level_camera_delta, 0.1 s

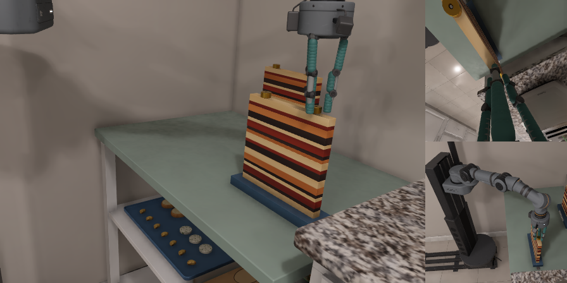R 221 179 752, 3 100 -2, 66 -1 75, 31. Base. Camera 442, 2 34 94, 100 -5 0

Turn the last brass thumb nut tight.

R500500500500498500500 B500500500
